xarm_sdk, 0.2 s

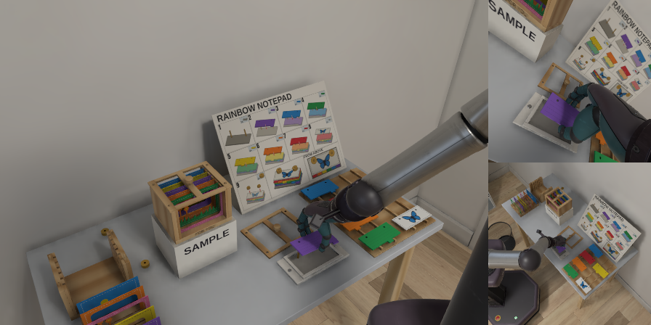R 471 235 69, -1 1 -100, 78 62 0, 47, tips 15 15 124, 23 77 125, 6 77 125, -10 41 61, -21 40 55. Base. Camera -268 314 811, 81 10 -57, 12 -99 -1
arm.set_servo_cartesian([470.7, 234.7, 69.1, -180.0, -1.0, 128.5])
arm.set_gripper_position(415)
arm.move_thumb(15.3, 15.3, 124.1)
arm.move_index(23.2, 77.1, 125.0)
arm.move_middle(6.1, 77.2, 125.3)
arm.move_ring(-9.7, 41.0, 61.0)
arm.move_little(-21.2, 40.2, 55.4)
base.move(0.0, 0.0, 0.0)

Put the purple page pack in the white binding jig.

arm.set_servo_cartesian([468.6, 234.4, 62.3, -179.9, -1.1, 128.5])
arm.set_gripper_position(285)
arm.move_thumb(15.0, 20.3, 123.7)
arm.move_index(23.8, 73.9, 125.5)
arm.move_middle(6.0, 75.4, 124.5)
arm.move_ring(-9.8, 40.3, 61.4)
arm.move_little(-20.9, 40.2, 55.3)
